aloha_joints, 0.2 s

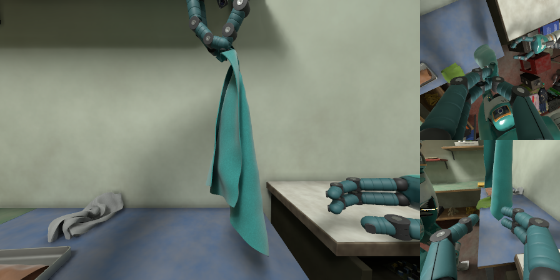R joints 94 84 -124 104 26 57 131, 395 -196 1008, 8 98 -18, 100 -8 1, 40, tips 0 -29 146, 12 28 147, -12 28 147. L joints 131 42 -87 76 -49 88 -52, 431 -21 1244, 2 -20 -98, -43 -89 17, 0, tips 0 0 144, 12 -4 147, -12 2 145. Torso joints 487. Base. Head 0 3. Camera 199 0 1113, 100 0 -5, 0 -100 0
[2.294, 0.728, -1.511, 1.322, -0.850, 1.537, -0.912, 0.00, 0.000, 0.000, 0.144, 0.012, -0.004, 0.147, -0.012, 0.002, 0.145, 1.635, 1.467, -2.164, 1.824, 0.460, 0.997, 2.291, 0.32, 0.000, -0.029, 0.146, 0.012, 0.028, 0.147, -0.012, 0.028, 0.147, 0.487, 0.000, 0.000, 0.000, 0.000, 0.052]

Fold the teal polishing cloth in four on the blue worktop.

[2.300, 0.692, -1.529, 1.260, -0.802, 1.594, -0.823, 0.00, 0.000, -0.018, 0.133, 0.012, 0.015, 0.137, -0.012, 0.014, 0.138, 1.635, 1.467, -2.164, 1.823, 0.460, 0.997, 2.291, 0.32, 0.000, -0.029, 0.146, 0.012, 0.028, 0.147, -0.012, 0.028, 0.147, 0.487, 0.000, 0.000, 0.001, 0.000, 0.054]
